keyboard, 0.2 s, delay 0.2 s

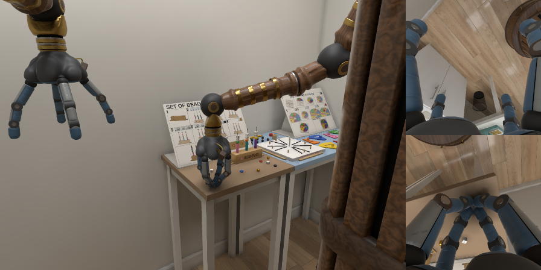R 30 405 766, 0 100 0, -85 0 53, 8, tips 0 -14 178, 14 0 179, 0 14 178, -14 0 179. L -359 135 587, 0 100 0, 79 0 62, 195, tips 0 110 179, 110 0 179, 0 -110 179, -110 0 179. Base. Camera 1225, -1 28 96, 100 2 0

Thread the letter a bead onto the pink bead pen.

R> d17 r26 w31 e3 x8
